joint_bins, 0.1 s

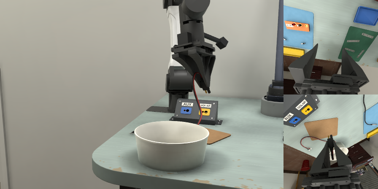R joints 20 -21 121 63 87 39, 253 -192 928, 27 15 -95, 30 93 23, 16. L joints 1 28 72 83 89 1, 398 294 909, -7 -1 -100, 0 100 -1, 75. Camera 1138 -67 1081, -93 -31 -20, -31 95 0

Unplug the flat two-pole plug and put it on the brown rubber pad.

125 122 131 122 132 137 46 128 128 128 128 128 128 255
